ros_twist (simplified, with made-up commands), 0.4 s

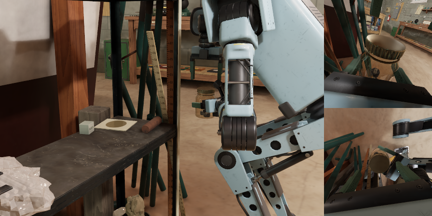R 315 -15 157, 1 1 -100, -100 -6 -1, 99. L 322 -19 49, 81 -55 -17, -56 -83 2, 80. Camera -206 1316 401, 46 -85 -25, -88 -48 0

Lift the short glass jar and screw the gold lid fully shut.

right_twist: {linear: {x: 0.000, y: 0.000, z: 0.000}, angular: {x: 0.00, y: 0.00, z: 0.00}}
right_gripper: {position: 0.099}
left_twist: {linear: {x: 0.002, y: -0.005, z: -0.002}, angular: {x: 0.00, y: 0.00, z: 0.00}}
left_gripper: {position: 0.070}
